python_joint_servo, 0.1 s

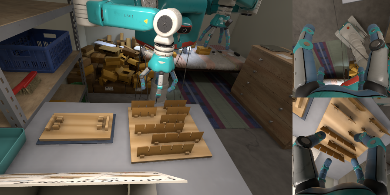R joints 31 87 -27 106 90 -92 -20, 389 -484 204, 0 0 -100, 69 72 0, 79, tips 0 -50 123, 43 0 123, 0 43 123, -43 0 123. L joints 98 14 -64 90 -84 99 6, 348 -66 299, 0 0 -100, 0 -100 0, 126, tips 0 73 123, 73 0 123, 0 -73 123, -73 0 123. Torso joints 488. Base. Camera 684 -836 486, -57 58 -58, 66 74 9
right.servo_j([0.545, 1.526, -0.474, 1.850, 1.577, -1.601, -0.352])
right.gripper.move(0.079)
right.move_thumb(0.000, -0.050, 0.123)
right.move_index(0.043, 0.000, 0.123)
right.move_middle(0.000, 0.043, 0.123)
right.move_ring(-0.043, 0.000, 0.123)
left.servo_j([1.717, 0.252, -1.111, 1.570, -1.458, 1.722, 0.105])
left.gripper.move(0.126)
left.move_thumb(0.000, 0.073, 0.123)
left.move_index(0.073, 0.000, 0.123)
left.move_middle(0.000, -0.073, 0.123)
left.move_ring(-0.073, 0.000, 0.123)
torso.move(0.488)
base.move(0.000, 0.000, 0.000)

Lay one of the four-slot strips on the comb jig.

right.servo_j([0.569, 1.440, -0.523, 1.770, 1.501, -1.593, -0.172])
right.gripper.move(0.061)
right.move_thumb(0.000, -0.042, 0.123)
right.move_index(0.031, 0.000, 0.123)
right.move_middle(0.000, 0.031, 0.123)
right.move_ring(-0.031, 0.000, 0.123)
